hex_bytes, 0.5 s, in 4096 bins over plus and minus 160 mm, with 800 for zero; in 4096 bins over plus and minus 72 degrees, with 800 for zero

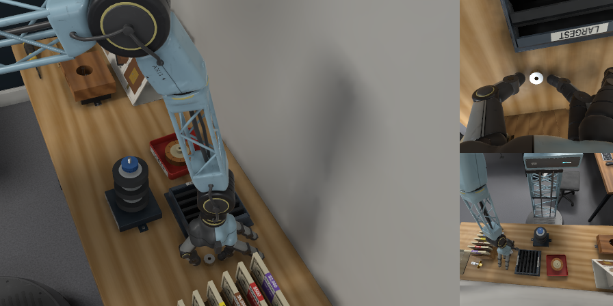R 53 1116 659, 1 100 1, 97 -1 24, 43, tips 0 -35 176, 30 125 157, 0 32 178, -30 124 157. Camera 1944, 7 74 67, 100 -9 0

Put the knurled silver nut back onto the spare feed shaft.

8017F8834800800800D388008547FF8008008008007A17FF800800800
